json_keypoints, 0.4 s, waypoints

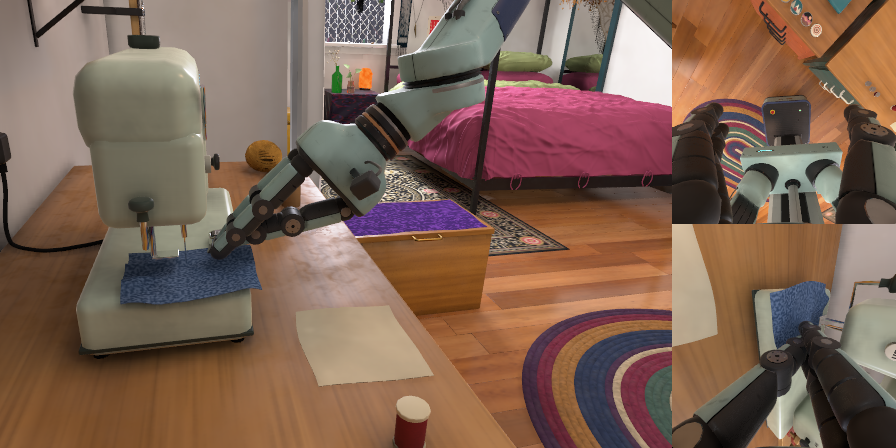R 285 -749 88, 49 -54 -68, 44 -52 73, 0, tips 0 26 174, 15 30 192, -15 25 191. L 528 -7 372, 0 0 -100, 0 -100 0, 152, tips 0 92 177, 15 -91 178, -15 -91 178. Camera 689 -418 320, -81 -46 -36, -50 86 4
{"right": {"points": [226.5, -684.1, 169.7, 280.9, -744.1, 80.6, 289.7, -754.6, 95.3], "thumb": [0.0, 26.3, 173.8], "index": [15.2, 29.7, 191.8], "middle": [-15.2, 25.3, 191.1]}, "left": {"points": [527.5, -6.8, 491.9, 527.9, -92.7, 371.7, 527.6, 79.6, 372.1], "thumb": [0.0, 92.0, 176.6], "index": [15.2, -90.6, 178.0], "middle": [-15.2, -90.6, 178.0]}}

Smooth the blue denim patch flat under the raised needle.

{"right": {"points": [238.2, -655.6, 167.6, 290.2, -717.8, 78.6, 299.3, -728.0, 93.3], "thumb": [0.0, 45.2, 157.3], "index": [15.2, 17.4, 190.8], "middle": [-15.2, 16.6, 190.7]}, "left": {"points": [527.7, -5.9, 491.7, 528.1, -91.9, 371.6, 527.7, 80.4, 371.8]}}
